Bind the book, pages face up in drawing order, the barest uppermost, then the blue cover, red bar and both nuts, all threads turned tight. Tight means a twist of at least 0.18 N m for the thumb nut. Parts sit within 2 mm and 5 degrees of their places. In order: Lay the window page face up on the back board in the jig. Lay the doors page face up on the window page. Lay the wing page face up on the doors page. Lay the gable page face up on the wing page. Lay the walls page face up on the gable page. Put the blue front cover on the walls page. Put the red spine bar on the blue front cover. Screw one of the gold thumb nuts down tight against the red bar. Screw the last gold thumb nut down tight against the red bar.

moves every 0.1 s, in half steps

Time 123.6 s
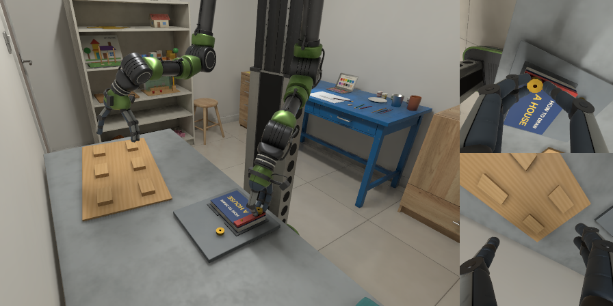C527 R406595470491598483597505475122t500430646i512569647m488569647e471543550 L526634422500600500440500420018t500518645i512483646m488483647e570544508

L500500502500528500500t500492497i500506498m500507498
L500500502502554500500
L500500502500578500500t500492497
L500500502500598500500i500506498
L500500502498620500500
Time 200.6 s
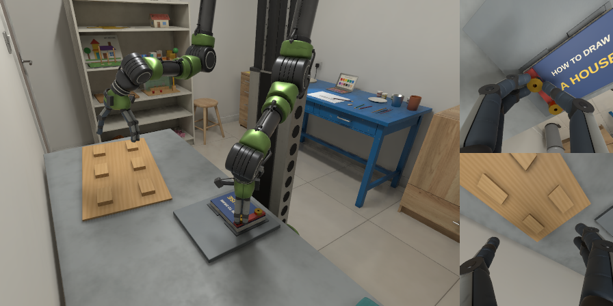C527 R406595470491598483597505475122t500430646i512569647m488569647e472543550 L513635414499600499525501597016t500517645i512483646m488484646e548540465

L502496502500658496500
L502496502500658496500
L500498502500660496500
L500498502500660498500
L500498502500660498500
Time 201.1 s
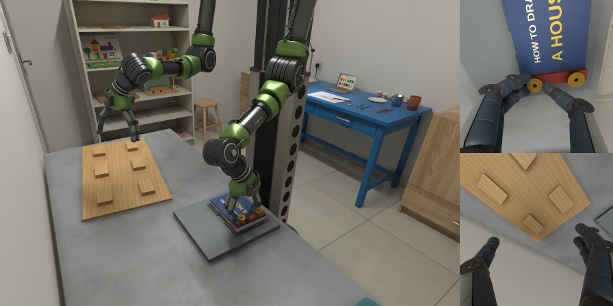C527 R406595470491598483597505475122t500430646i512569647m488569647e472543550 L513635413498600500597501523016t500517645i512483646m488484646e545541470

L502498502498658498500
L500496502498658498500
L500496502498660498500
L500496502498660498500
L500498502496660498500
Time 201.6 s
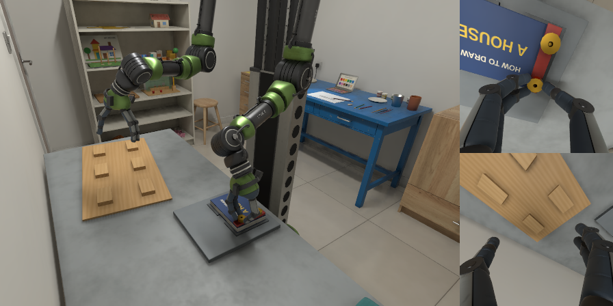C527 R406595470491598483597505475122t500430646i512569647m488569647e472543550 L513635413499600502565502424016t500517645i512483646m488485646e554545484

L500498504496656500500
L500496504496642500500
L502496504496626500500
L502498502496608500500
L502498502496584502500
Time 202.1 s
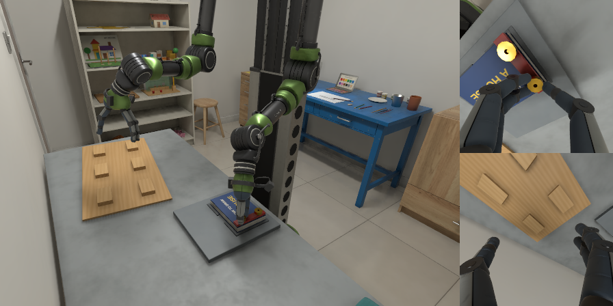C527 R406595470491598483597505475122t500430646i512569647m488569647e472543550 L513635413501600501479502402016t500517645i512483646m488485646e563546494

L502498500496560502500
L502496500496536502500
hold
hold
hold
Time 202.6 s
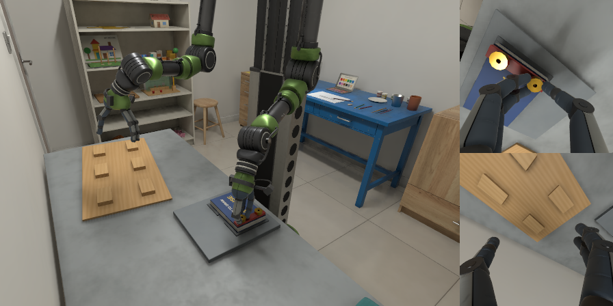C527 R406595470491598483597505475122t500430646i512569647m488569647e471543550 L513634413500600500459500409016t500517645i512483646m488485646e565546496

hold
L500498502500498500500t500492498i500505498m500505498
L500498502500488500500t500496499i500502499m500503499
L500496502500472500500t500501500i500499500m500499500
L502496504502446500500t500502500i500498500m500498500
L502496504500420500500t500503500i500497500m500497500
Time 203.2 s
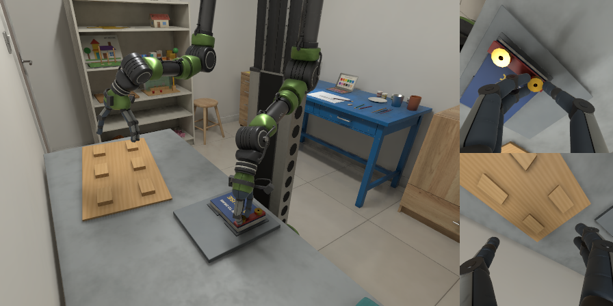C527 R406595470491598483597505475122t500430646i512569647m488569647e471543550 L513634413500600500471500404019t500519646i512482646m488483646e564546495

L502498502500400500500t500503500i500496500m500496500
L502500500498378500500t500504499i500496500m500495500
L502498500498360500500t500503499m500496500
L502498500498348500500t500503499m500497500
L500496500500344498500t500501500
